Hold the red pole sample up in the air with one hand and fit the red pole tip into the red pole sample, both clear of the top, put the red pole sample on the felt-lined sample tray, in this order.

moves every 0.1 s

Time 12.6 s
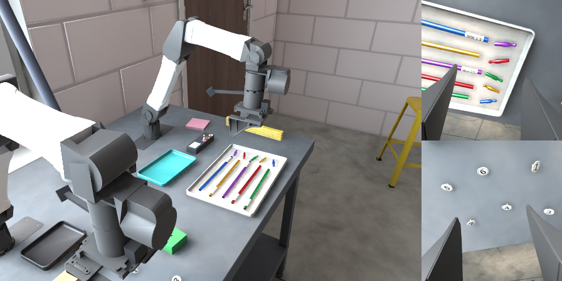C529 R455619346498600502544499590075 L520621479498600500544501590075

hold
L501501501500495500500
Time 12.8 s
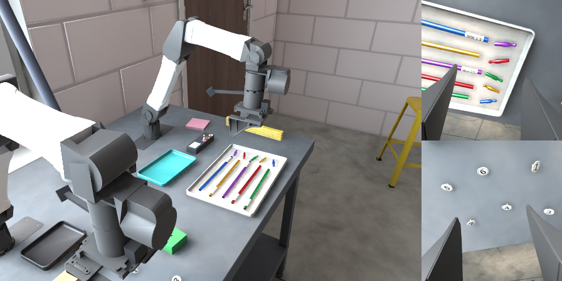C529 R455619346498600502544499590075 L520621479498600500544501590075

L502503502500488500490
L504506502501476500500
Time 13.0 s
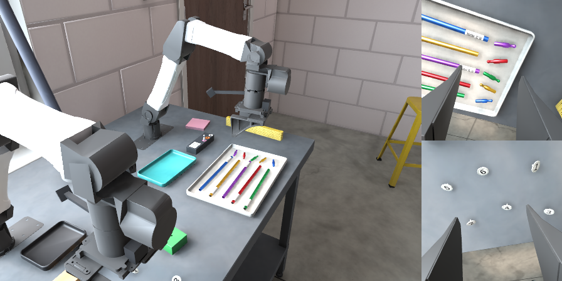C529 R455619346498600502544499590075 L520621479498600500534501594065

L506510503501462500491
L508513504501453500500
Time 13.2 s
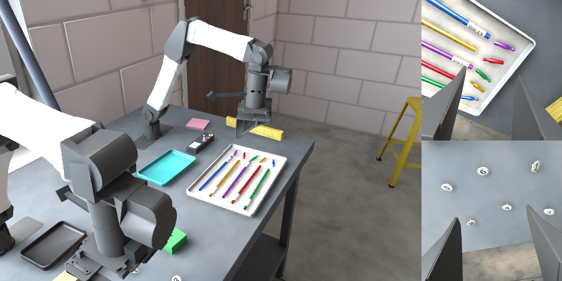C529 R455619346498600502544499590075 L522623479499600500507500600056

L508515505501448500492
L508514504500447500500
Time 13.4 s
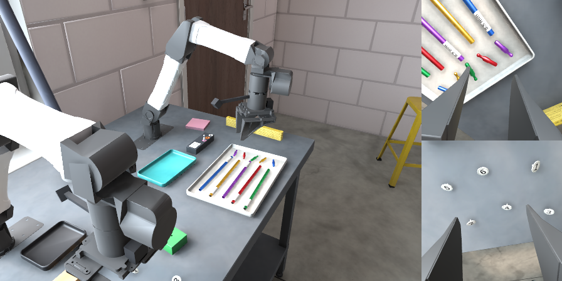C529 R455619346498600502544499590075 L523626480498600500471499596048

L508513504500446499492
L509512504501446499500
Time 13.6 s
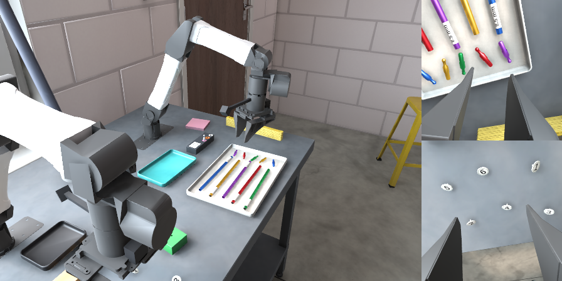C529 R455619346498600502544499590075 L525629481498600500438499579040

L509511504500447498494
L509512504500451498500
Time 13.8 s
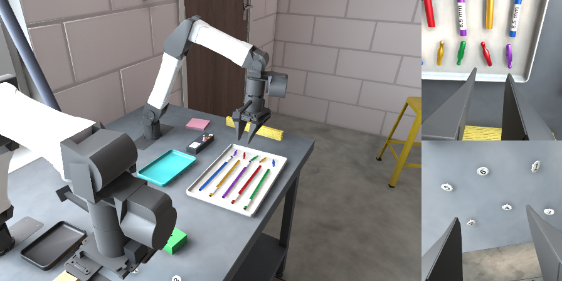C529 R455619346498600502544499590075 L527631482499600500415500552034

L508513504500456499500
L506513503500468499500
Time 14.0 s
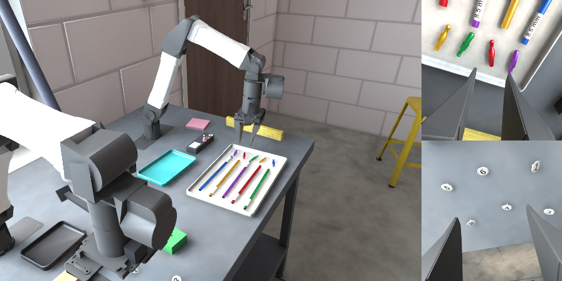C529 R455619346498600502544499590075 L528634482499600500404500527034

L504511502500482499500
L502507501500492499500
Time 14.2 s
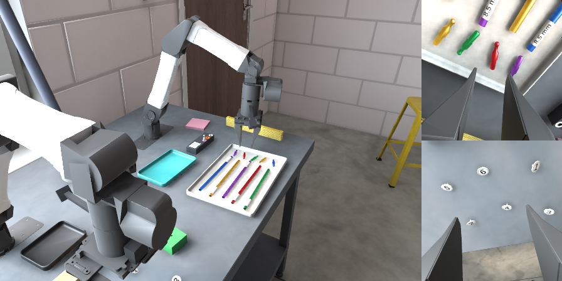C529 R455619346498600502544499590075 L528637482500600500402500517034

hold
hold
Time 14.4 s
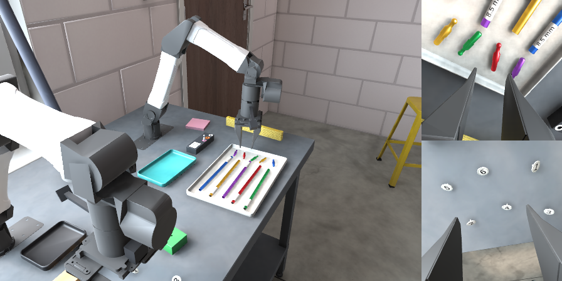C529 R455619346498600502544499590075 L529637482500600500401500516034

hold
L500502502500498499487
L500507504
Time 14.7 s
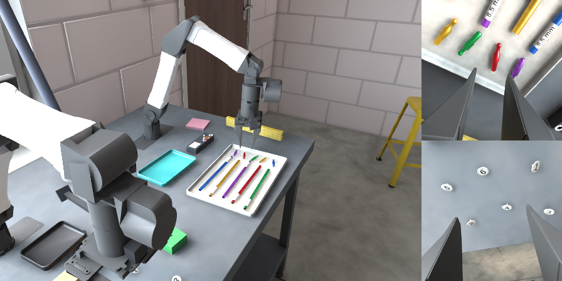C529 R455619346498600502544499590075 L529637483500600501401500516026

L499514504501498500500
L499517503501498501500
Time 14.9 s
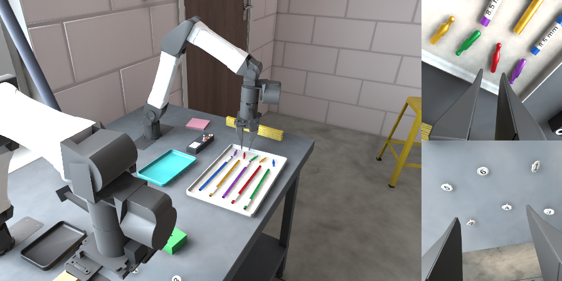C529 R455619346498600502544499590075 L528640483500600500401500515021

L499516502
L498513502
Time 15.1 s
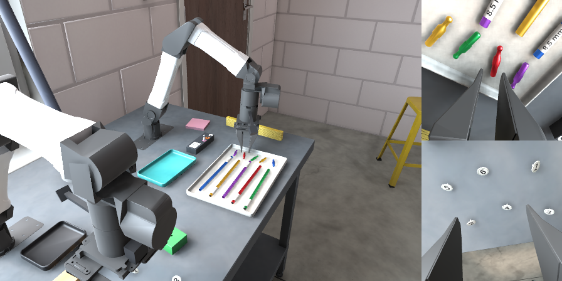C529 R455619346498600502544499590075 L528642483500600500401500514021

L499508502
hold
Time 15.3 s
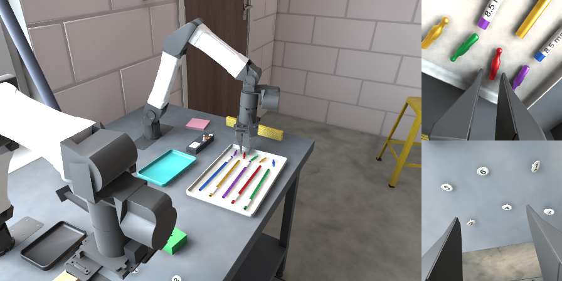C529 R455619346498600502544499590075 L528644484500600500401500514021

hold
L500503501501499500479
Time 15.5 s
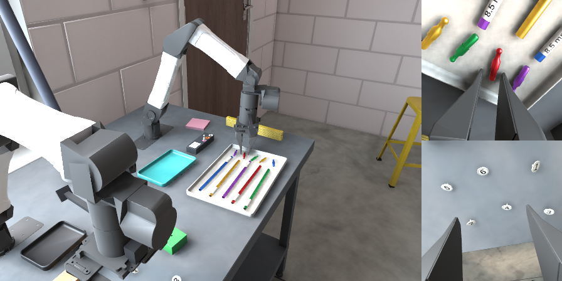C529 R455619346498600502544499590075 L528644484500600500401500514021

hold
hold
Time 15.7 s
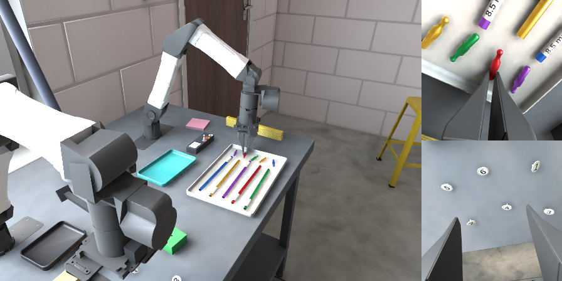C529 R455619346498600502544499590075 L528644483500600501401500513006

hold
hold
hold
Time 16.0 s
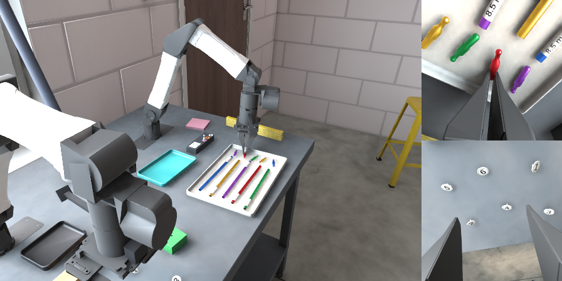C529 R455619346498600502544499590075 L528644484500600500401500513006

R503500508500502496500 L500498501
R508499519500505491492 L500493501500500500500
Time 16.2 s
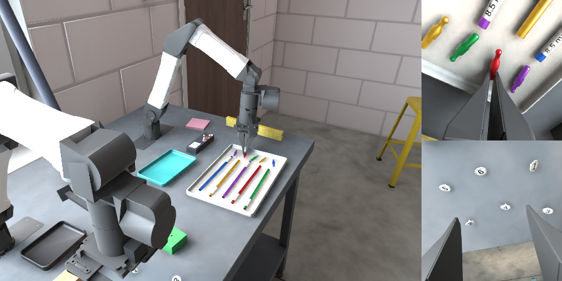C529 R456619348501600502546498589073 L528644484499600500401499513006

R516499538501509482500 L500483500
R524498554502512473494 L500474497500502499500
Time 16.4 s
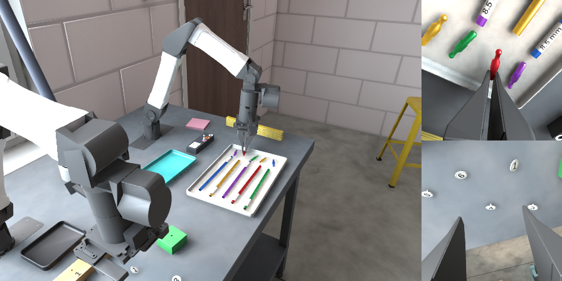C529 R459619356515599502551491586061 L527641483498600501401498514006

R527497563506513469500 L498468492499506498500
R528497566510512468493 L491468484499511498500
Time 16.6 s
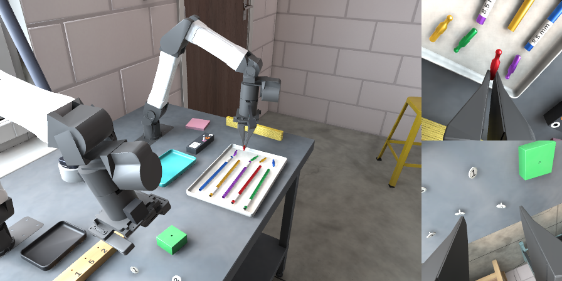C529 R465619369536593504555475580054 L526635482499600500402499518006

R529499568515510469500 L482471475499518499500
R529500571519507470495 L476474469500524500500
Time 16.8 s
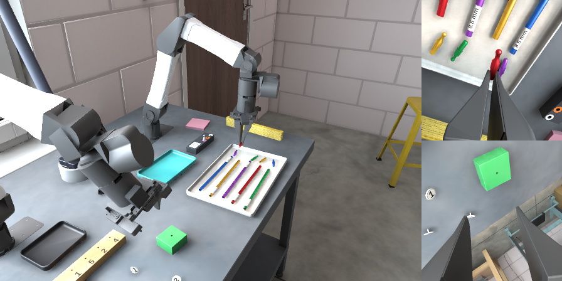C529 R471619382555583510552456573049 L523630476499600500405500531006

R529499570523504472500 L473475468500526500500
R528496568526501473494 L473474469500525499500
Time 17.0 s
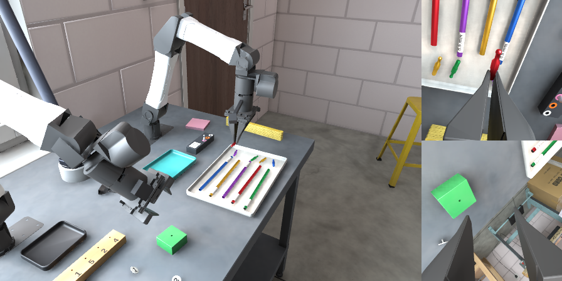C529 R477619396570568521544436563043 L517626470499600500412499547006

R525494567528497476500 L475475471499524499500
R523494569529494478493 L478477473499522499500
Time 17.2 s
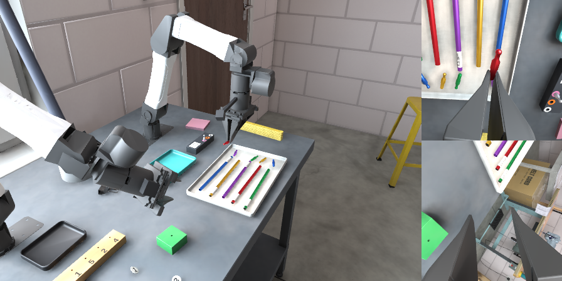C529 R482618409579550534531419549036 L513621464499600500421500561006

R523495572532490481500 L482482479500517499500
R522497573533486484494 L487487486500512499500
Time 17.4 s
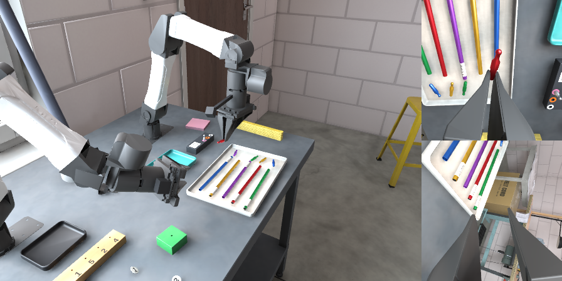C529 R487616423582530548516406532030 L509618460500600500427500569006

R521499569530484487500 L493493493
R520500563525484490500 L497497497500503500500
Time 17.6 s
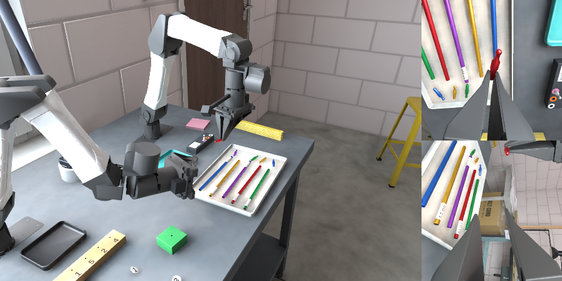C529 R492616435578512561505401514030 L508617459500600499430500571006

R520501552518487494500
R518502540511491497500
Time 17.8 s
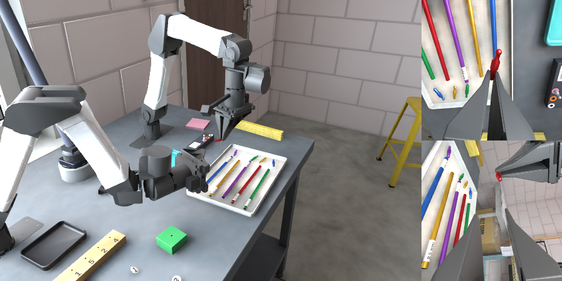C529 R496615445574502568500400503030 L508617459500600499430501571006

R514503526
R509503517
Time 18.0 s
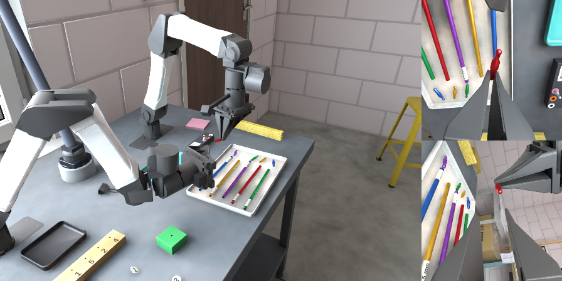C529 R498615449572500569499400500030 L508617459498598518440485578006

R505502509501499501500
R502502504
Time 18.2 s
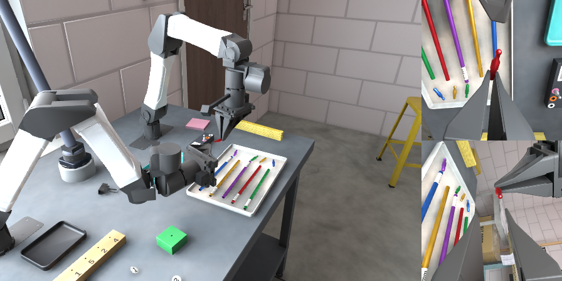C529 R499615450572499570499400500030 L508617459500600501431499572006

hold
hold
R503500505498500503497
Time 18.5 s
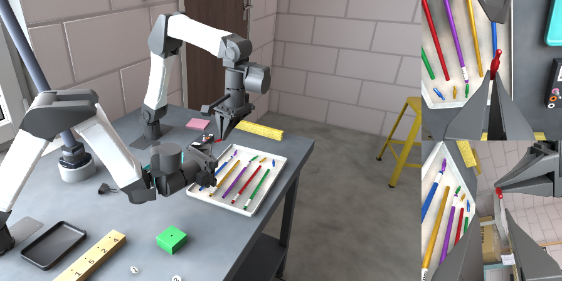C529 R499615451572500570500400500030 L508617459500600500430500572006

R505497510497500506494
R508493515497500507500
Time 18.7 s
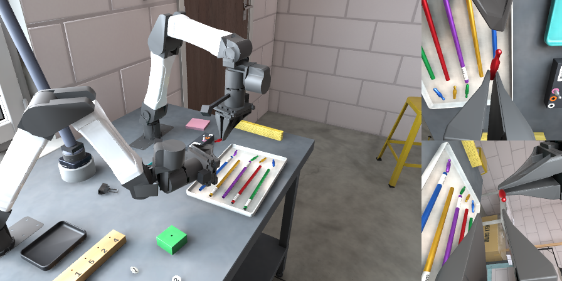C529 R500616453572506570505400503024 L508617459500600500430500572006

R510490516497500505500
R511491513498500502500
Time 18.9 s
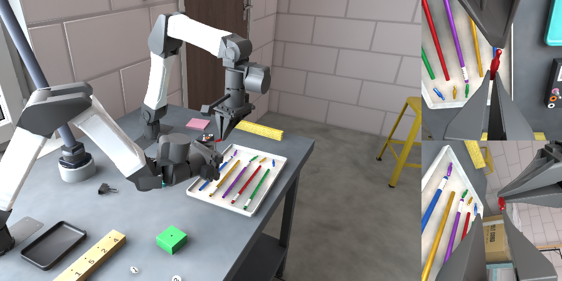C529 R502615456571510570509401505024 L508617459500600500430500571006

R509494510
hold
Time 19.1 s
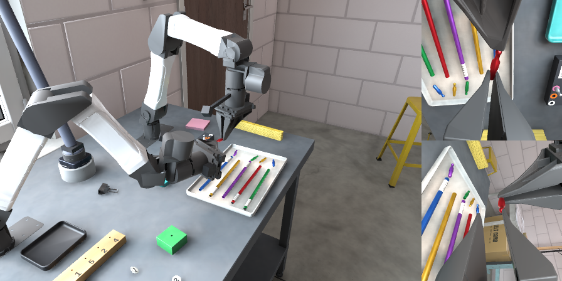C529 R503616457571512570511401506024 L509617460501600501430500571006

R505492505
hold
hold
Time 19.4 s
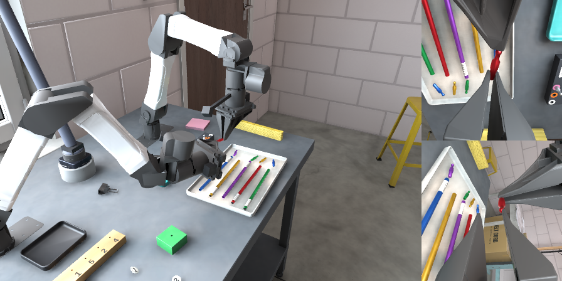C529 R503616457570512570511401506024 L509617460502600501430500571006

R506490505
R508488508
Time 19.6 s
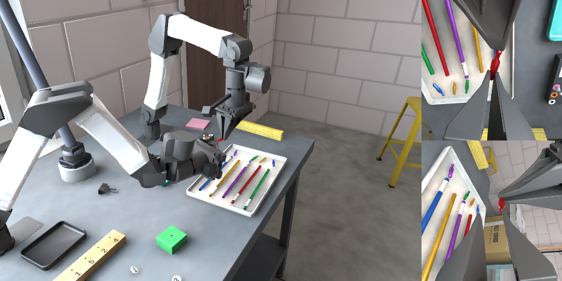C529 R503616457570512570511401506024 L509617460502600502429500571006

R510486510
R511483511
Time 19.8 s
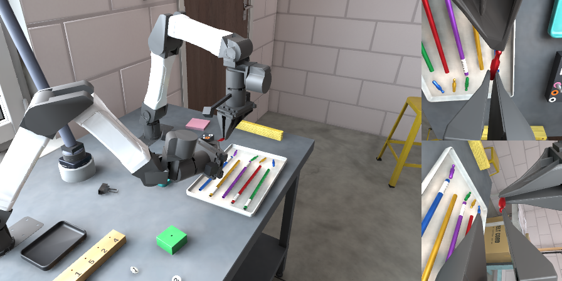C529 R504616458570514570513401506024 L510617461503600503429500571006

R511481512
R510479511
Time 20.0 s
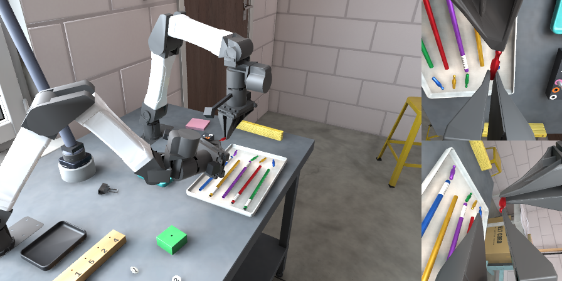C529 R505616459570515570514401507024 L511618462504600505429500570006

hold
R507478508
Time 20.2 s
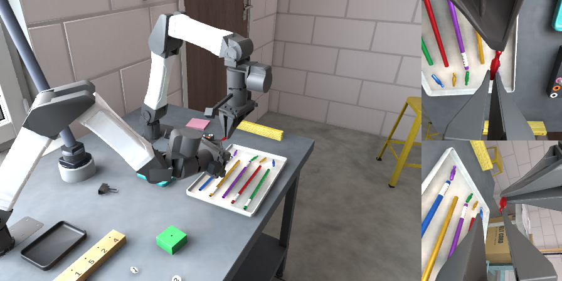C529 R506616460569516570515401507024 L512618463505600505429500570006

hold
hold
R507477509
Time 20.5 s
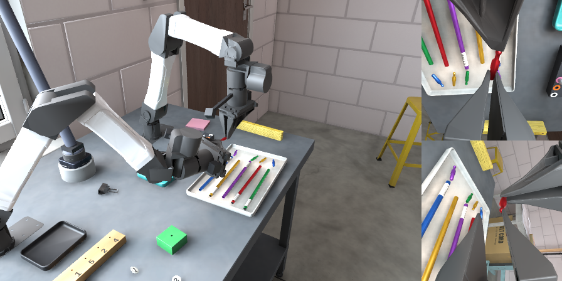C529 R506616460569516570515401507024 L512618463505600506429500570006

R509476511
R511473513
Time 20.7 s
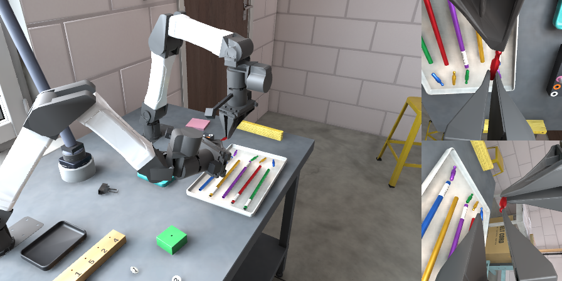C529 R506617460569516570516402507024 L512618463506600506428500570006

R513470515
R513468516503502491500
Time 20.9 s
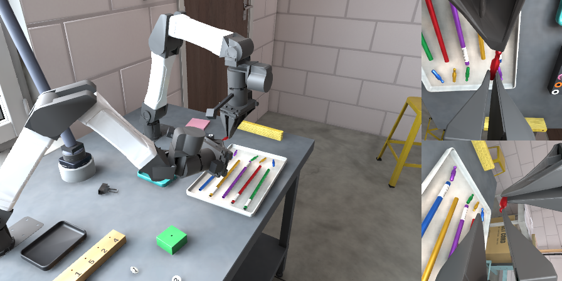C529 R507617461569518570517402508024 L513618464507599508428500569006

R512467515
R510466513
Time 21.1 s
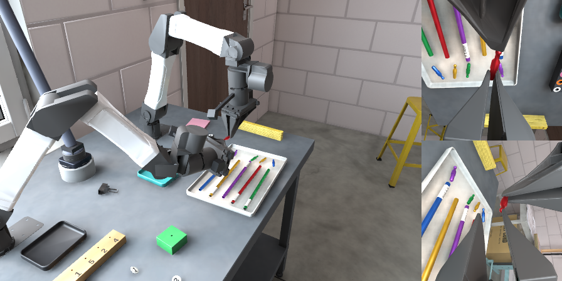C529 R508617462569519570519402509024 L514618465509599509428500569006

hold
hold
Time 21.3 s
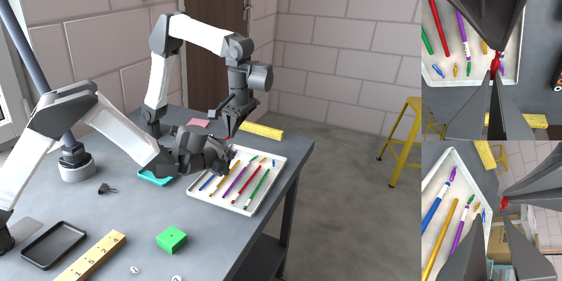C529 R509617462569520570519402509024 L514618465509599509428500569006

R508465513
R510464515
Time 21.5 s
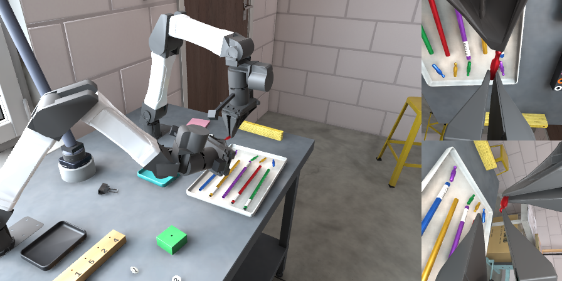C529 R509617463569520570519402509024 L515618466509599510428500569006

R512462517
R513460519
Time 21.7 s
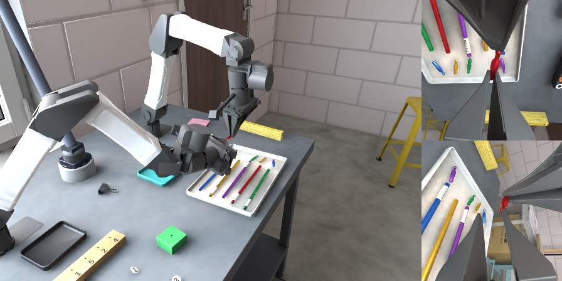C529 R510617463569521570520402509024 L515618466511599511427500569006

R514457520
R514455521
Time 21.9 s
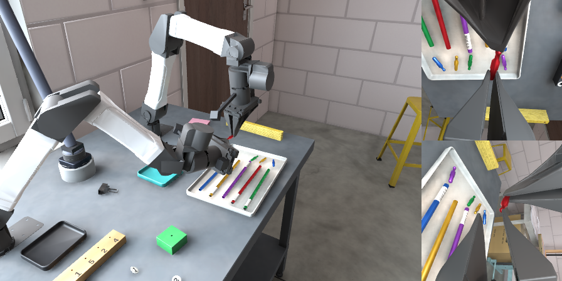C529 R511618464568522569521403510024 L517618467512598512427501568006

R512455520
R510454518506502485477
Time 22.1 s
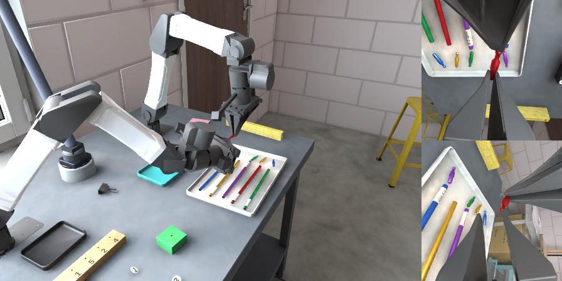C529 R512618465568523569522403510024 L517618468513598513427501568006

hold
L462495464485506516500
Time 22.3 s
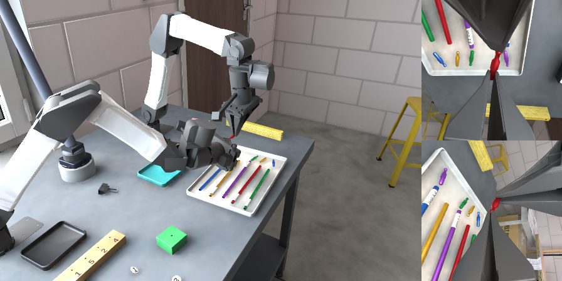C529 R513615465569520569519402509000 L518618468514598514427501568006

hold
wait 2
R501467512
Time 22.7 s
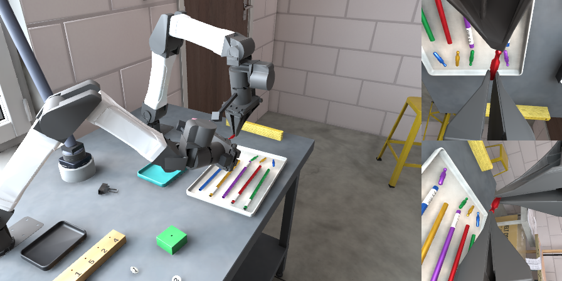C529 R513615465569520569519402509000 L518618468514598514427501568006

R498468509
R494472504504501488500
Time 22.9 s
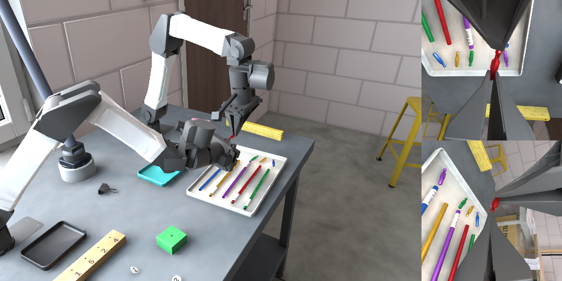C529 R512614465569519570518402509000 L517618468513598513427501568006

R490475499
R489479495504502489500
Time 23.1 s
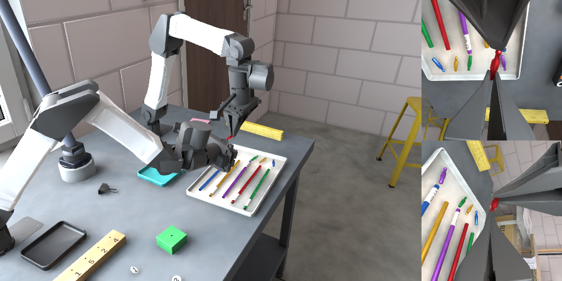C529 R510614463570517570515402508000 L516618466511599511427500569006

R488483494
R488487493
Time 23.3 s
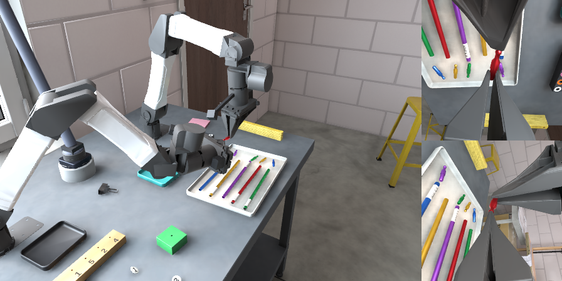C529 R508613461571513569512401507000 L513618464508599508428500570006

R487491491
R487494490501500495500
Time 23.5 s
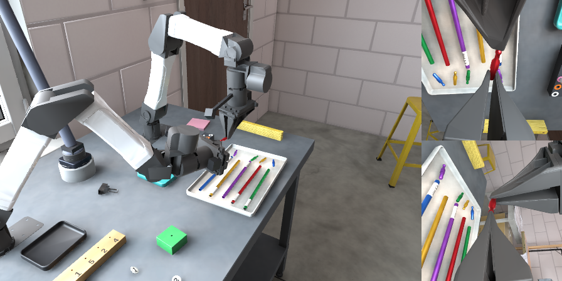C529 R506613459572511568509401506000 L511618462505600505429500570006

R486498492
R488499494
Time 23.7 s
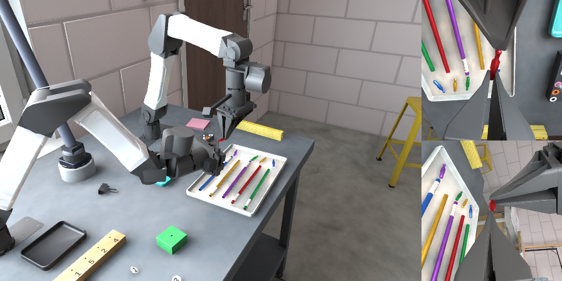C529 R503613457572509569507400505000 L510617461503600503430500571006

R492499494500500499530
hold
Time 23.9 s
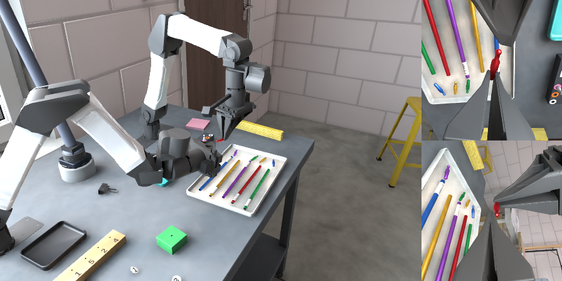C529 R502613456572509569507400506011 L509617460502600501430501571006

hold
R499496498
